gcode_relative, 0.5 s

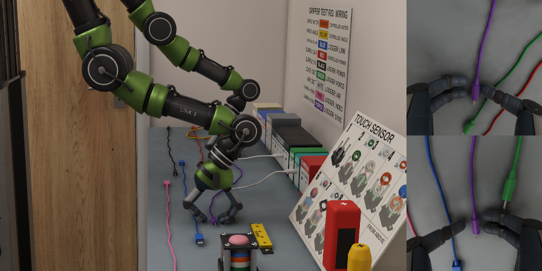R 461 -288 -1, 0 -1 -100, 100 8 0, 26, tips 0 -22 128, 12 21 130, -12 21 130. L 532 264 -1, 0 0 -100, -93 -36 0, 18, tips 0 17 128, 12 -18 130, -12 -18 130. Base. Camera 377 -1595 527, 4 97 -23, 100 -4 1

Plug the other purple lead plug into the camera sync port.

T1 G91 G1 X0.4 Y0.0 Z-0.2 A0.0 B0.0 C0.0 S19.6
T1 M100 (thumb) 0.0 5.2 -2.8
T1 M100 (index) 0.0 -5.4 -1.6
T1 M100 (middle) 0.0 -5.4 -1.8
T2 G91 G1 X0.2 Y-0.1 Z-0.6 A0.0 B0.0 C0.0 S13.4
T2 M100 (thumb) 0.0 -3.3 0.0
T2 M100 (index) 0.0 3.6 0.4
T2 M100 (middle) 0.0 4.5 0.5
